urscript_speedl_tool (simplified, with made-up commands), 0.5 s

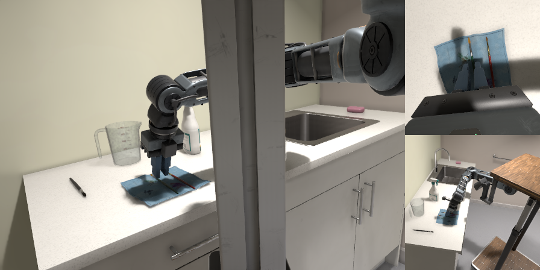R -134 278 710, -20 93 30, 83 0 56, 14. Camera 1130, -2 26 97, 100 8 0

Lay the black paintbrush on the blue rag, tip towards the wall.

speedl(in_tool([0.069, -0.080, -0.020, 0.00, 0.12, -0.03]), a=5)
rq_move(135)
